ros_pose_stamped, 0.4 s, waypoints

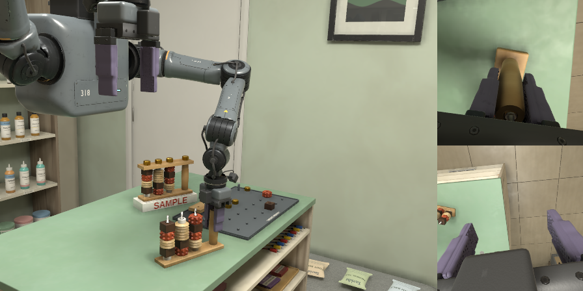R 511 -428 515, 0 0 -100, 0 -100 0, 94. L 417 102 73, 0 0 -100, 91 -41 0, 31. Base. Camera 926 -977 563, -41 89 -20, 90 43 4
right_pose: {position: {x: 0.5107, y: -0.4281, z: 0.5151}, orientation: {x: 1.000, y: 0.000, z: 0.000, w: 0.000}}
right_gripper: {position: 0.0940}
left_pose: {position: {x: 0.4171, y: 0.1017, z: 0.0727}, orientation: {x: -0.841, y: -0.541, z: 0.001, w: 0.000}}
left_gripper: {position: 0.0310}
base: {forward: 0.0000, left: 0.0000, turn_left: 0.000}

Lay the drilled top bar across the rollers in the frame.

right_pose: {position: {x: 0.5106, y: -0.4282, z: 0.5150}, orientation: {x: 1.000, y: 0.000, z: 0.000, w: 0.000}}
left_pose: {position: {x: 0.4169, y: 0.1016, z: 0.0862}, orientation: {x: -0.841, y: -0.541, z: 0.000, w: 0.000}}
left_gripper: {position: 0.0439}
base: {forward: -0.0002, left: -0.0002, turn_left: 0.000}
